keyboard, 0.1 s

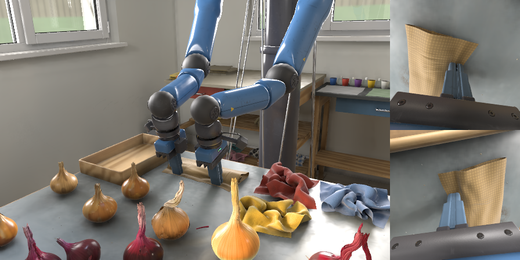R -69 436 952, 13 97 20, 53 -23 81, 0. L 47 436 877, 13 97 19, -53 23 -82, 1. Base. Camera 452, -1 31 95, 100 3 0

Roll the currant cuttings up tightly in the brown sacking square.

R> z10 L> z9
